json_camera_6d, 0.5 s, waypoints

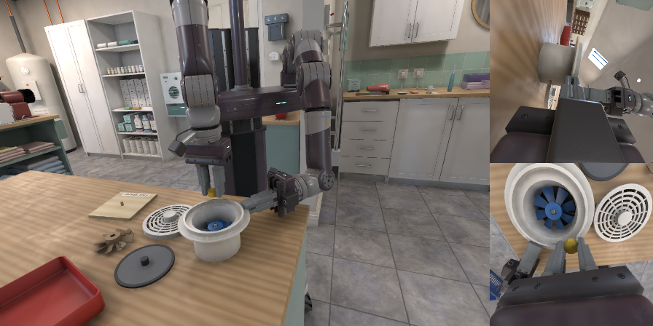R -75 63 581, 7 93 37, -94 -6 33, 26. L 7 101 569, -87 26 -43, -9 -92 -38, 4. Base. Camera 374, -7 -93 -36
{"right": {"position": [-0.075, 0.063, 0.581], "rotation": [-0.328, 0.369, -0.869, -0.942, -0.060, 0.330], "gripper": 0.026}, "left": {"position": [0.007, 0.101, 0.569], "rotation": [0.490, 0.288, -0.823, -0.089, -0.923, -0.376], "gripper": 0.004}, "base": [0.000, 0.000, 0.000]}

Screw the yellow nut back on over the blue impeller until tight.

{"right": {"position": [-0.069, 0.086, 0.522], "rotation": [-0.199, 0.365, -0.910, -0.978, -0.009, 0.210], "gripper": 0.000}, "left": {"position": [0.007, 0.103, 0.569], "rotation": [0.493, 0.296, -0.819, -0.093, -0.917, -0.387], "gripper": 0.000}, "base": [0.000, 0.000, 0.000]}
